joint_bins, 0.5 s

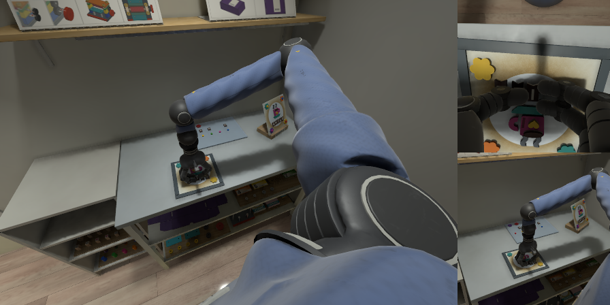R joints 100 51 -116 122 -72 -4 91, 611 -285 824, -1 0 -100, 37 93 -1, 11, tips 0 -19 159, 15 14 161, -15 15 160. Torso joints 671. Camera 118 -61 1491, 54 -48 -69, -66 -75 0

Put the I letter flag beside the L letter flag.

126 128 128 127 129 126 127 19 128 126 129 128 131 129 128 131 129 128
